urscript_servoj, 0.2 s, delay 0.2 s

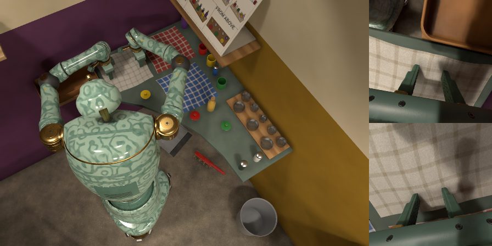R joints 113 23 -99 76 -115 104 -94, 617 -127 13, 0 0 -100, 92 39 0, 44. L joints 98 15 -77 87 126 -126 48, 550 40 13, 0 0 -100, 91 41 0, 44. Torso joints 182. Base. Camera -414 -213 1451, 40 -8 -91, -12 -99 3
servoj([1.9688, 0.3969, -1.7211, 1.3185, -2.0112, 1.8071, -1.6322]) # right
rq_move(153) # right
servoj([1.7115, 0.2664, -1.3366, 1.5156, 2.1926, -2.1917, 0.8378]) # left
rq_move(153) # left
set_torso([0.182])
set_base([0.000, 0.000, 0.0000])

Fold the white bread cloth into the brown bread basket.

servoj([1.9604, 0.4022, -1.7163, 1.3209, -2.0125, 1.7926, -1.6282]) # right
rq_move(173) # right
servoj([1.7098, 0.2616, -1.3426, 1.5104, 2.1885, -2.1928, 0.8378]) # left
rq_move(172) # left
set_base([0.000, 0.000, 0.0003])
